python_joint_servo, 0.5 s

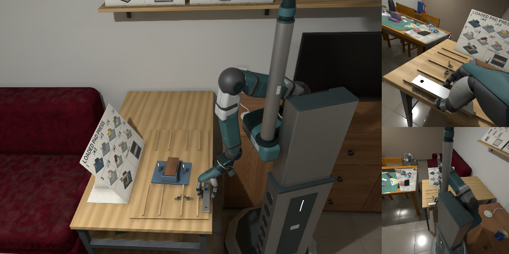R joints -99 58 132 -53 35, -42 417 24, -37 12 -92, 31 95 0, 23, tips 15 21 124, 15 74 126, 6 43 74. Torso joints 756. Base. Camera -855 638 1099, 76 -15 -63, -23 -97 -4
arm.servo_j([-1.737, 1.021, 2.298, -0.926, 0.612])
arm.gripper.move(0.023)
arm.move_thumb(0.015, 0.021, 0.124)
arm.move_index(0.015, 0.074, 0.126)
arm.move_middle(0.006, 0.043, 0.074)
torso.move(0.756)
base.move(0.000, 0.000, 0.000)

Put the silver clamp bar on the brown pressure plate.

arm.servo_j([-1.734, 1.036, 2.301, -0.967, 0.593])
arm.gripper.move(0.006)
arm.move_thumb(0.015, 0.032, 0.124)
arm.move_index(0.015, 0.060, 0.126)
arm.move_middle(0.006, 0.044, 0.074)
